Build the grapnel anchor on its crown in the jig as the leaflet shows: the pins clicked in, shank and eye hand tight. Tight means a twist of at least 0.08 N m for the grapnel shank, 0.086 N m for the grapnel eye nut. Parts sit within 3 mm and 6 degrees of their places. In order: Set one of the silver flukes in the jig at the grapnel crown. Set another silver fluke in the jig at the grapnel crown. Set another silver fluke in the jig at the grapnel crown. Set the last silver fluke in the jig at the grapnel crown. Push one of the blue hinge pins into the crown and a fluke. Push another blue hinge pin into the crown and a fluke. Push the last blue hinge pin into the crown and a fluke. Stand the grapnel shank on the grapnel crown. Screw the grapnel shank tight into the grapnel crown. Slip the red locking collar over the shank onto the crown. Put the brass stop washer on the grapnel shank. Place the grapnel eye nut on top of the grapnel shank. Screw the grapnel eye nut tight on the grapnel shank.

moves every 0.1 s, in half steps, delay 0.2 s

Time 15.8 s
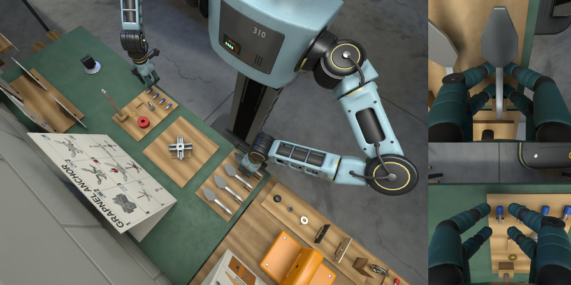C568 R432694406500600500575500434021t519481631i519519631m481519631r481481631e440597470 L538704310500600500566500575004t518510630i519490631m481490631r481510631e601616281

L502498501t500483491i500527483m500527484r500474484
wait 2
L502482501
L502462501
L501436503
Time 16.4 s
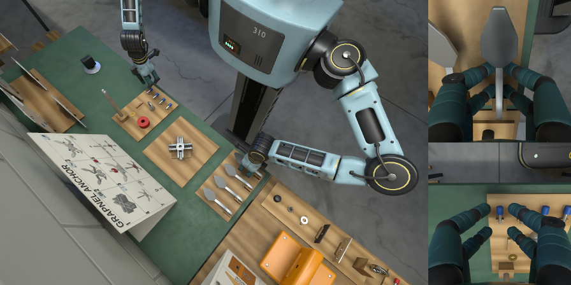C568 R432694406500600500575500434021t519481631i519519631m481519631r481481631e440597470 L538704310500600500567500575004t518510630i519490631m481490631r481510630e601616281

L494418506500502500500
L470420520498510499500t500481490i500531480m500530481r500470481e471480486
L438434538498520499500t500479488i500534476m500533477r500467477e421494472
L404462557500532500500t500476486i500536473m500536474r500464474e369510467
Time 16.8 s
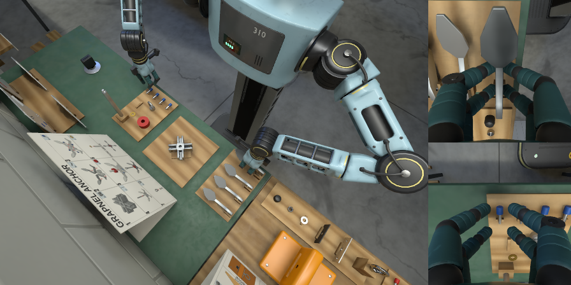C568 R432694406500600500575500434021t519481631i519519631m481519631r481481631e440597470 L537693310500600500567500574004t518510630i519490631m481490631r481510630e603612281

L381482569500538500500e335522477
L371494577500542500500e322526495
L369496581500542500500e323522517
L368498583502544501500
